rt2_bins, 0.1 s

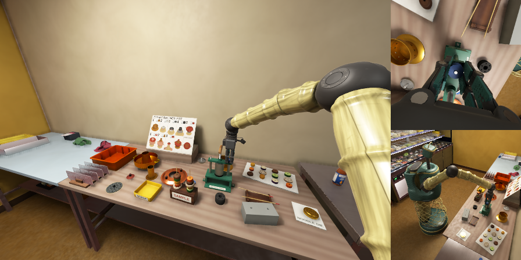R 853 -287 1004, 0 -1 -100, -90 43 -1, 27. Base. Camera 143 -8 1452, 94 -8 -32, -8 -100 0

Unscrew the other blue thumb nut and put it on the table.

0 128 128 128 128 128 167 208 128 128 128
